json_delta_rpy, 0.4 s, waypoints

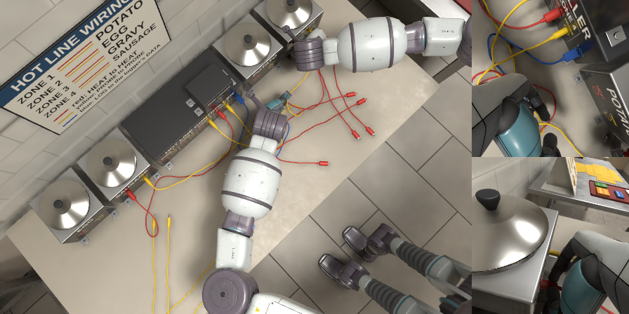R 817 -331 40, 35 7 -93, -16 -98 -14, 1, tips 22 42 133, 27 71 136, 9 56 78. L 729 -132 87, 8 -89 -45, -12 -45 88, 12, tips 24 -36 133, 26 -81 135, 8 -55 93. Base. Camera 558 253 1260, 13 -12 -98, -73 -68 -2

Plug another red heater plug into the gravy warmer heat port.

{"right": {"position": {"x": 2.5, "y": -0.2, "z": 0.2}, "rotation": {"roll": 0.1, "pitch": 0.0, "yaw": -0.1}, "thumb": {"thumb_x": 0.0, "thumb_y": -1.0, "thumb_z": 0.0}, "index": {"index_x": -0.4, "index_y": 0.6, "index_z": 0.2}, "middle": {"middle_x": 0.0, "middle_y": -0.8, "middle_z": -0.6}}, "left": {"position": {"x": -22.2, "y": 8.2, "z": -0.3}, "rotation": {"roll": 7.0, "pitch": -2.0, "yaw": -13.1}, "grip": 0.12, "thumb": {"thumb_x": 0.0, "thumb_y": 2.0, "thumb_z": 0.0}, "index": {"index_x": 0.0, "index_y": -1.0, "index_z": 0.0}, "middle": {"middle_x": 0.1, "middle_y": -0.5, "middle_z": -0.4}}, "base": {"forward": 0.1, "left": 0.1, "turn_left": 0.0}}
